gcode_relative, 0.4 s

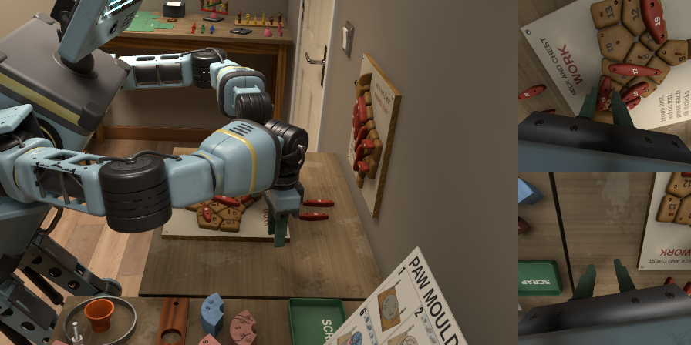R 565 -250 82, 1 1 -100, -23 97 1, 34. L 515 -23 54, 0 0 -100, -84 54 0, 26. Camera 465 -1131 695, 6 88 -47, 100 -4 6

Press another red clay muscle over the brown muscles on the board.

T2 G91 G1 X3.6 Y5.8 Z2.3
